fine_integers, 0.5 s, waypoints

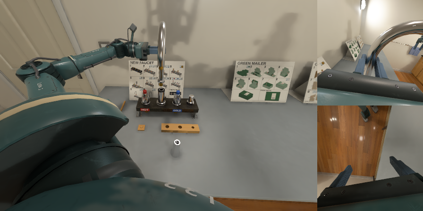R 418 -308 393, 0 1 -100, 42 91 1, 110. L 481 455 403, 72 -70 -1, -70 -72 -1, 25. Base. Head 47 40. Camera 88 62 534, 52 56 -64, 73 -68 0
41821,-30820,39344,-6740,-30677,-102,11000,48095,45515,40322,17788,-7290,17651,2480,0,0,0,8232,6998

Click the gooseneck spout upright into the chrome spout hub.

41760,-30808,39375,-6741,-30681,-108,11000,48188,45381,39638,17627,-7141,17600,0,-17,18,0,8205,6994
